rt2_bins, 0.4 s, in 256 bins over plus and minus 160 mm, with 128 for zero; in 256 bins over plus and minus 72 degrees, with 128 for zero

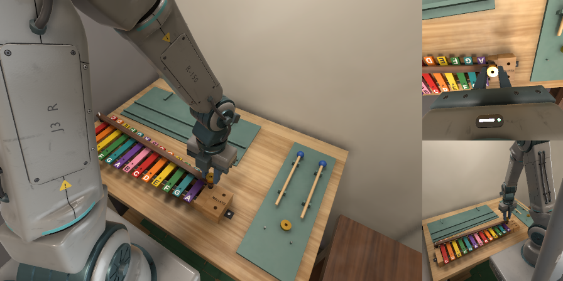R 372 -25 913, -1 0 -100, 1 -100 0, 24. Camera 67 -213 1436, 58 36 -73, 53 -85 1

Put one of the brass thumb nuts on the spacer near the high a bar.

0 128 128 125 128 128 128 211
